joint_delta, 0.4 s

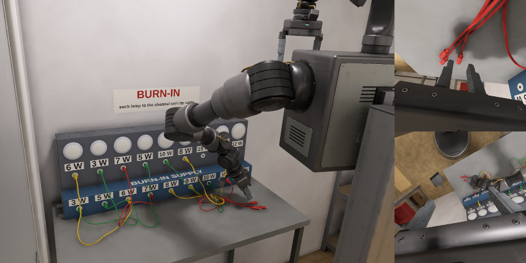R joints 154 -2 -98 103 -56 58 -150, 313 48 634, 0 0 -100, 0 100 0, 110. L joints 58 30 -99 88 -38 -7 49, 465 95 52, 2 -50 -86, 100 4 0, 28. Torso joints 925. Base. Camera -603 600 712, 92 -23 -32, -23 -97 5

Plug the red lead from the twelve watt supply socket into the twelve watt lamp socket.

L499491501494498498505500 B500500500
